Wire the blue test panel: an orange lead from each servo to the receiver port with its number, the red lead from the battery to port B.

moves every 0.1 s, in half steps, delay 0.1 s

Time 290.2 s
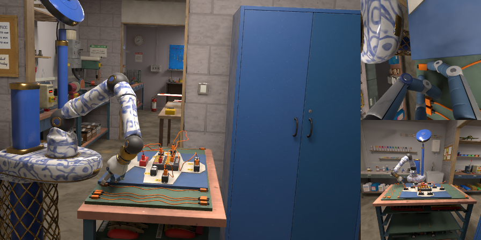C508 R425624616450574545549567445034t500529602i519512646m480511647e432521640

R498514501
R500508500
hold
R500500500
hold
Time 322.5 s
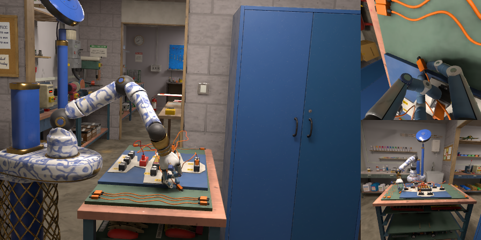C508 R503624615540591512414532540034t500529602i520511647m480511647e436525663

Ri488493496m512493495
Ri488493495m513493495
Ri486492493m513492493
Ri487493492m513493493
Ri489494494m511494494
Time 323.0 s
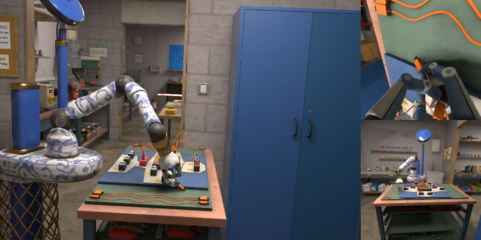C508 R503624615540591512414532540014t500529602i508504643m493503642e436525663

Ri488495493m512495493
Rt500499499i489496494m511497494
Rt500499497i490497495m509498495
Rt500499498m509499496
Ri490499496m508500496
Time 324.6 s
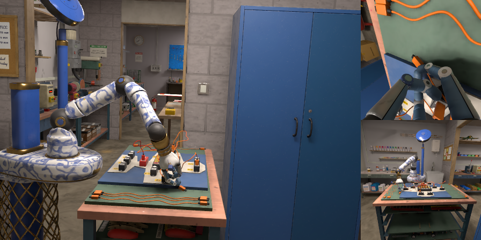C508 R503624615540591512414532540011t500528599i505497640m495496639e436525663

Rt500500501i509511505m491512506
hold
Rt500500502i509511505m491511506
Ri510508504m490508504
hold
Rt500500498
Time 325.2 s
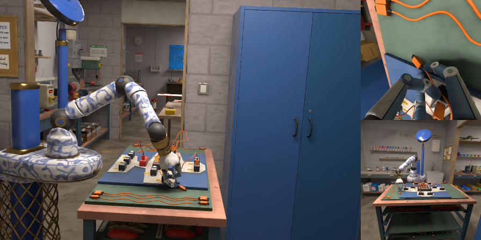C508 R503624615540591512414532540025t500528602i514508645m486508646e436525663

Rm497502500
hold
Ri501500500
hold
Rt500500501
hold
R500500500500500503500t500500502
R506500501498498517500
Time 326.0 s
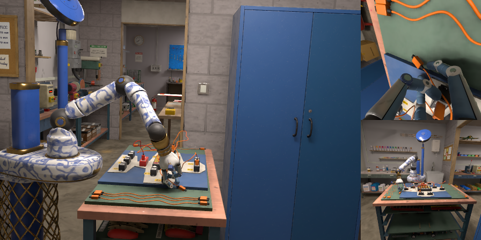C508 R503624615540591512414532540033t500528600i520511647m480512646e436525663

R513502500495496532500t500501502
R519502498495496545500
R520502496493496549500
R513504497494496541500
R507506499496498524500
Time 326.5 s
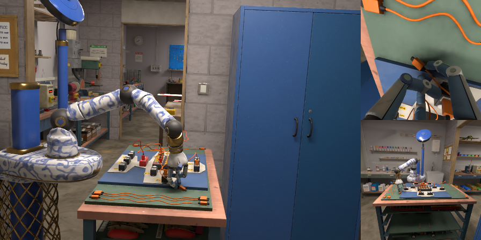C508 R506625614507599508407503537034t500529603i520511647m480512646e444541660

R503504500499498511500
hold
hold
Rm500500501
Rm504497501
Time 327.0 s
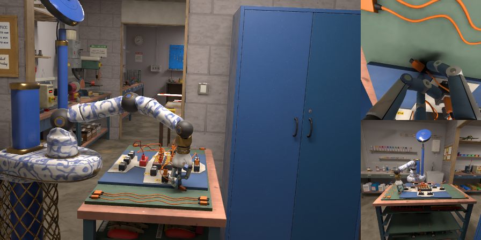C508 R506625614498600507407496536034t500529603i520511647m480511646e445544658

Rm506496501
Rm506496501
Rm507495500
Rm508494498
Rm508494496
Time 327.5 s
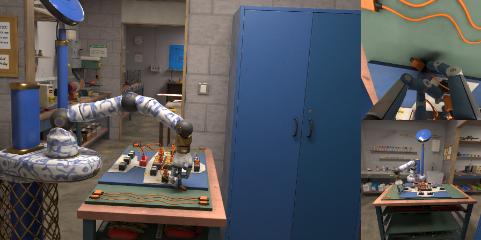C508 R506625615499600508407496536031t500529603i520511647m483510649e445544658

Rm505496496
Rm500500498
Rm495503499
Rm495503501
Rm495504502
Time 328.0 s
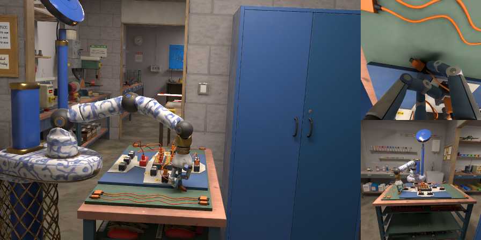C508 R506626614499600507407496536030t500529603i520511647m485508645e445544658

Rm498502502
Rm497503503
Ri492496500m499501502
Ri488493495m502499501
Ri487493495m513493493
Ri487492493m514493492
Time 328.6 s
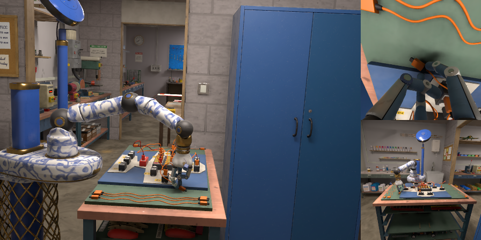C508 R506625614499600508407496536024t500529603i512507645m485508647e445544658

Ri489494495
Ri489494495
Ri490496494m506498497
hold
Rt500499498m506499497
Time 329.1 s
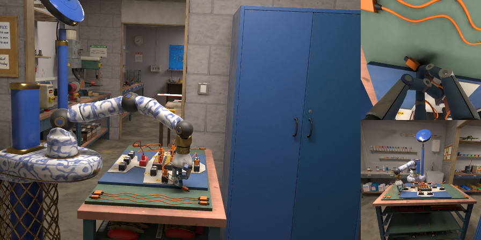C508 R506625614499600507407496536011t500529603i505501642m493502641e445544658

Rt500499497
hold
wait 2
Ri490497494m512497494
Rt500500501i491498495m511497495
Rt500500502i492498496
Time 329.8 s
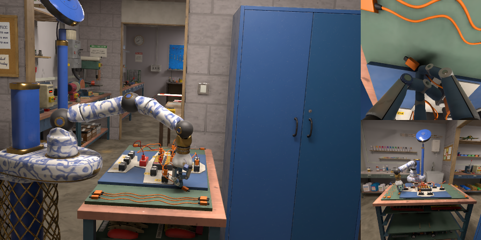C508 R506625614499600507407496536010t500528600i505499641m494500641e445544658

hold
hold
Rt500500498
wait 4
Rt500500501i508509504m491509504
hold
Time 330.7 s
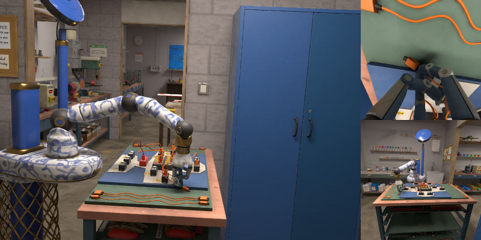C508 R506625614499600507407496536010t500528599i506499642m494500641e445544658

Rt500500502i509509504m491508504
Rt500500502i510507503m490506503
hold
Rt500500498m490506502
Rm489507502
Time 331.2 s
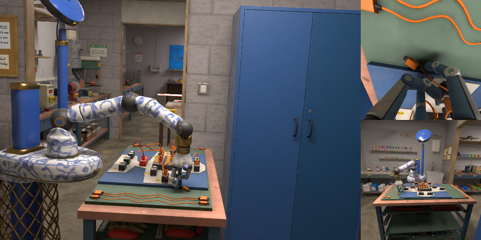C508 R506625614499600507407496536030t500528602i518511647m483510646e445544658

Rm489507502
Rm491506502
Rm496503502
Rt500500501m502500502
Rm508496501
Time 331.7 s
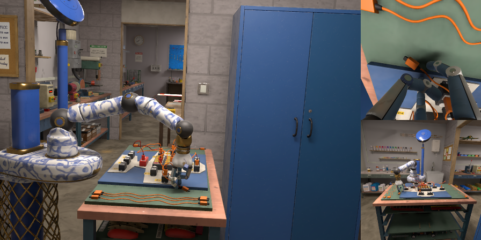C508 R506625614499600508407496536037t500528599i519511647m474515647e445544658

Rt500500502m508496500
R502502499499492498500t500500502m511494498
R500502497500478497500m513492495
R500502497499460496500m512492494
R499498498499446496500m505496496e500498500
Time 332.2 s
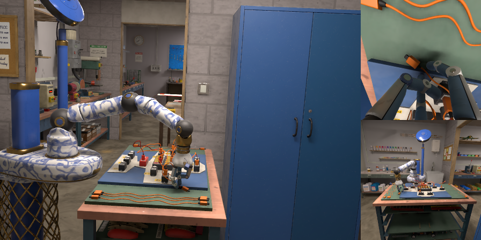C508 R506625614499600508403497525029t500528602i519511647m486509646e444543658

R500494500501436494500m496502501
R500494500501432494500m492505503
R499494498502432493500
R500494500502432493500
R500494500501430494500m498501501
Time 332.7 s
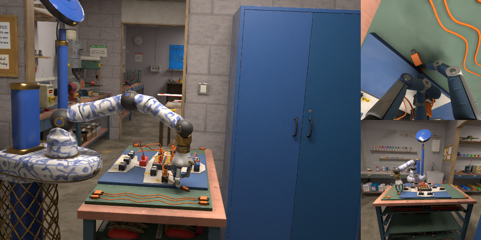C508 R506624614499600508406502467031t500528602i519511647m482510646e444541656

R500494497501430494500
R500494500501430494500e498494494
R500496500502430493500
R500496500502430493500
R499494498501432494500
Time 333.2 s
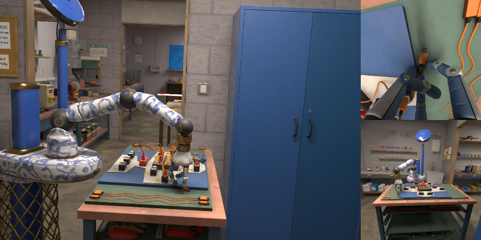C508 R506623614499600508445506417032t500528602i519511647m481511647e443538654

R499494498501432494500
R501494502501430494500
R500494500502430493500
R499494498502432493500e498494494
R499494498501432494500
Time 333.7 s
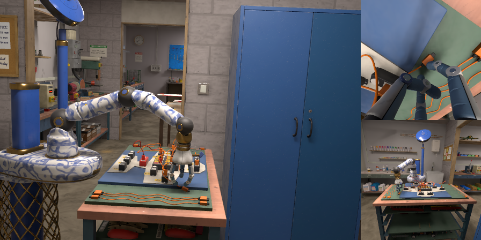C508 R506622614499600508499508400033t500528602i519511647m481511647e442536651

R501496502501430494500
R500496500501430494500
R499496498501430494500
R500494500501432494500
R502494499501432494500
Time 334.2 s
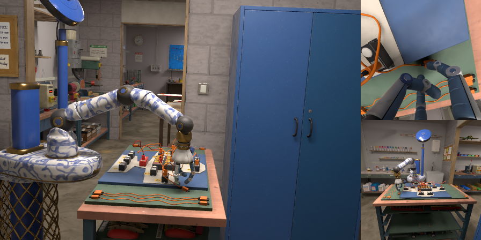C508 R506620614499600508564506424032t500528602i519511647m481511647e440534649

R500494500501432494500
R499494498502430496500
R500494500503430495500
R500496500502430493500
R500494500501432494500e496494495
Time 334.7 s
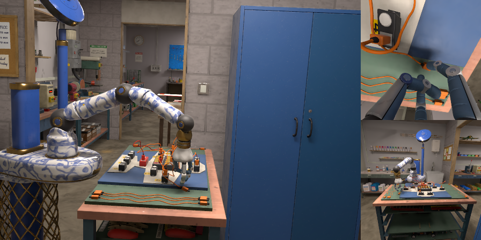C508 R507619614498600508596504471032t500528602i519511647m481511647e439533646

R500494500501432494500
R499496498501430494500
R499496498501430494500
R500494500501430494500
R500494500502432493500
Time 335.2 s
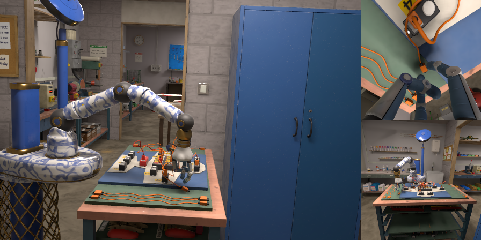C508 R506618614499600507594499534033t500528602i519511647m481511647e438531643

R499494498502432493500
R500494500501430494500
R500496500501430494500e498498494
R500496500501432494500
R500494500501430494500
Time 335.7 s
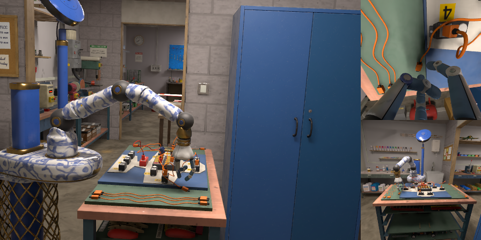C508 R507617613499600507555495583033t500528602i519511647m481511647e437529640

R499494498501430494500
R499494498502432493500
R500494500502432493500
R500494500501430494500
R500496500501430494500
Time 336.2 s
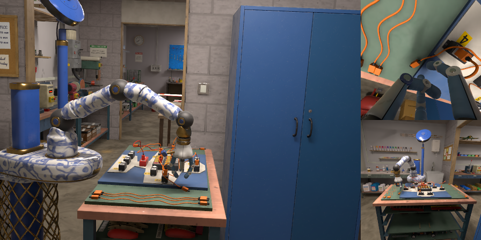C508 R506615613499600507495493600032t500528602i519511647m481511647e435528637

R500496500501430494500
R500494500501432494500
R500494500502432493500
R500494500502432493500
R499496498501434494500e496498495
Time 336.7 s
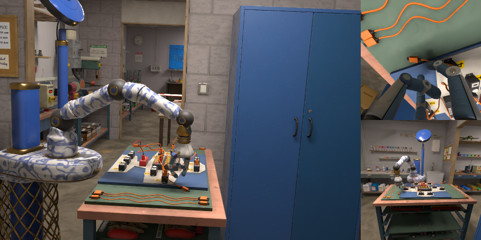C508 R507614613500600507431494572032t500528602i519511647m481511647e433527632

R500496500501440494500
R500496500502452496500e491502476
R499496498500468497500e487504462
hold
R501500502499496498500
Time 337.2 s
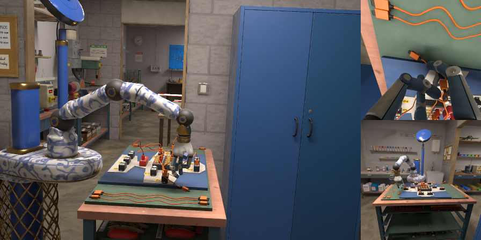C508 R506613613500600507407497537033t500528602i519511647m481511647e431528627

hold
hold
R498500501496506495500
R500502503490514490500
R501502504478528482500
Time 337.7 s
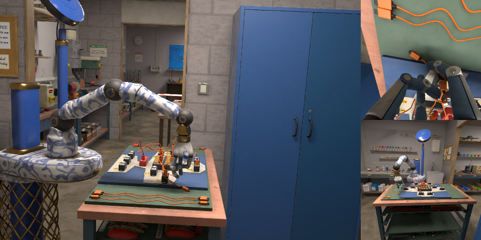C508 R507614613501600506407499537032t500528602i519511647m481511647e431526628

R502506506470538473500
R502508509468544467500
R503508507468542464500
R502506506475532469500
R501504504485522479500
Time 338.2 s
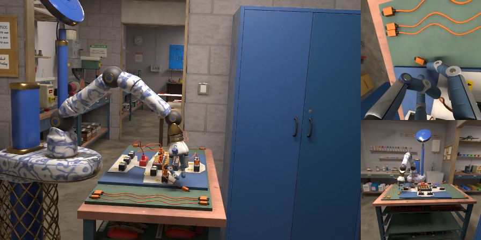C508 R508615614525594476430535562032t500528602i519511647m481511647e426512647

R501502502493512488500
hold
hold
hold
R507512492
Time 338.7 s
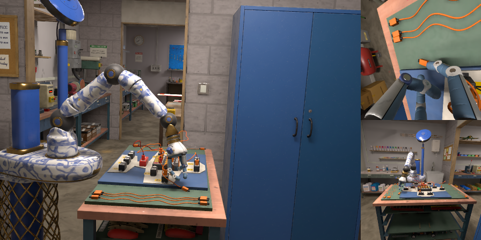C508 R509615614530590469438543565033t500528602i519511647m481511647e426511651

R511526486500500503500
R515534483
R516534485501498502500
R510530490
R505524493
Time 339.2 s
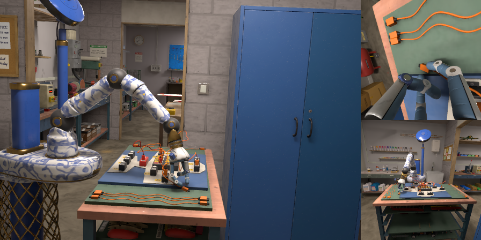C508 R512622611529591470437542565033t500528602i519511647m481511647e430517648

R503516500
R503510500
R500506500m498502500
Rm496504501
R500504500m494506501
